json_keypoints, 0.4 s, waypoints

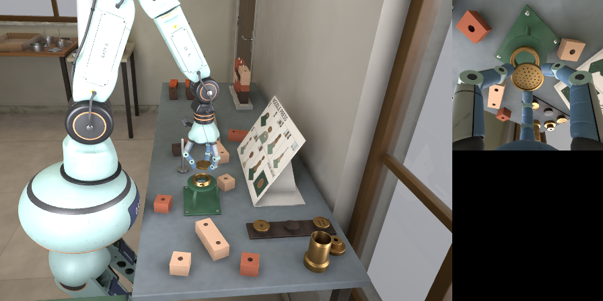R 291 60 149, 0 -1 -100, 99 16 0, 46, tips 0 -31 146, 27 15 146, -26 15 146. Base. Camera 236 -897 728, 11 87 -48, 99 -11 4
{"arm": {"points": [290.5, 60.9, 268.5, 258.6, 54.3, 148.4, 323.4, 65.1, 148.6], "thumb": [0.0, -31.2, 146.0], "index": [26.8, 15.3, 146.2], "middle": [-26.5, 15.1, 146.0]}, "base": [0.0, 0.0, 0.000]}

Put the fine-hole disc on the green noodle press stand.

{"arm": {"points": [288.9, 62.2, 266.0, 263.8, 57.2, 146.0, 313.9, 65.9, 145.9], "thumb": [0.0, -22.5, 143.1], "index": [15.5, 8.6, 141.7], "middle": [-15.4, 8.9, 141.5]}, "base": [-0.1, 0.0, 0.000]}
